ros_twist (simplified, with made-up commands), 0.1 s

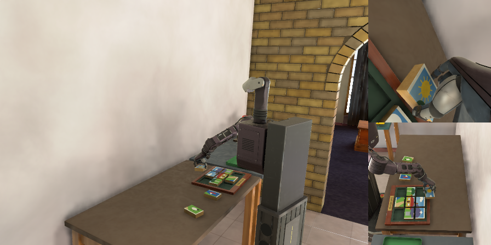R 567 -158 77, 5 -32 -95, 90 42 -10, 37, tips 13 5 104, 13 71 105, 5 38 53, -9 35 48, -18 35 43. Base. Camera -695 1179 767, 72 -67 -21, -68 -74 3

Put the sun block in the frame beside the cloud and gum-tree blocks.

twist: {linear: {x: 0.000, y: 0.000, z: 0.000}, angular: {x: 0.00, y: 0.00, z: 0.00}}
gripper: {position: 0.022}
thumb: {thumb_x: 0.000, thumb_y: 0.000, thumb_z: 0.000}
index: {index_x: 0.000, index_y: 0.000, index_z: 0.000}
middle: {middle_x: 0.000, middle_y: 0.000, middle_z: 0.000}
ring: {ring_x: 0.000, ring_y: 0.000, ring_z: 0.000}
little: {little_x: 0.000, little_y: 0.000, little_z: 0.000}
cmd_vel: {linear: {x: -0.124, y: 0.207}, angular: {z: -0.28}}
